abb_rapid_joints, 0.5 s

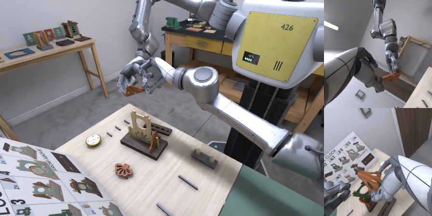R joints 95 93 -111 126 -147 20 -22, 564 -268 197, 32 81 -49, 81 -50 -30, 41, tips 13 13 131, 17 92 131, 7 48 68, -12 47 60. L joints 61 28 -70 111 0 -20 37, 555 -210 255, 51 -64 -58, 17 73 -66, 19, tips 16 -26 122, 17 -76 123, 7 -47 80, -11 -43 71. Torso joints 745. Base. Camera 817 249 539, -47 -63 -61, -79 62 -2
T_ROB_R: MoveAbsJ [95.3,93.2,-110.9,126.1,-147.0,20.4,-21.8], vmax, fine, tool0;
T_ROB_R: g_MoveTo 41.3;
T_ROB_R: Set_thumb [12.7,13.0,130.7];
T_ROB_R: Set_index [16.9,92.5,131.1];
T_ROB_R: Set_middle [7.1,48.5,67.8];
T_ROB_R: Set_ring [-11.5,46.7,60.3];
T_ROB_L: MoveAbsJ [61.1,28.5,-70.2,111.3,-0.1,-19.8,37.3], vmax, fine, tool0;
T_ROB_L: g_MoveTo 19.1;
T_ROB_L: Set_thumb [15.7,-26.1,122.2];
T_ROB_L: Set_index [17.1,-75.9,123.5];
T_ROB_L: Set_middle [6.8,-47.0,79.9];
T_ROB_L: Set_ring [-10.8,-43.3,71.1];
Set_torso [745.4];
Set_base [0.0,0.0,0.0];

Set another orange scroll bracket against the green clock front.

T_ROB_R: MoveAbsJ [94.5,94.3,-110.2,125.6,-147.1,16.5,-22.7], vmax, fine, tool0;
T_ROB_R: g_MoveTo 26.3;
T_ROB_R: Set_thumb [13.7,24.8,127.7];
T_ROB_R: Set_index [17.6,75.7,129.2];
T_ROB_R: Set_middle [7.1,47.7,68.4];
T_ROB_R: Set_ring [-11.0,46.1,60.4];
T_ROB_L: MoveAbsJ [61.0,28.5,-70.2,111.3,-0.1,-20.0,37.3], vmax, fine, tool0;
T_ROB_L: g_MoveTo 19.4;
T_ROB_L: Set_thumb [16.0,-26.1,122.2];
T_ROB_L: Set_index [17.4,-75.2,123.2];
T_ROB_L: Set_middle [6.8,-47.0,79.8];
Set_torso [744.2];
Set_base [0.1,0.1,0.0];
